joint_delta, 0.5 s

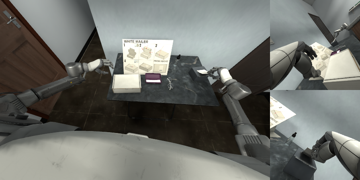R joints 15 42 -8 59 -37 28 76, 726 -505 132, 68 20 -71, 68 21 70, 0, tips 17 43 133, 24 56 135, 6 57 135, -12 52 131. L joints 15 64 -40 92 -19 32 71, 594 285 172, 36 -53 -77, -43 63 -64, 49, tips 13 -18 134, 25 -83 135, 6 -83 135, -11 -85 132. Torso joints 766. Base. Camera 122 11 700, 52 8 -85, 16 -99 0

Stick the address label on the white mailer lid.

R459593461664481401632501t498502499i500498499m500499500r500500500 L500500500499500500500501t500500500i500500500m500500500r500500500 B500500500
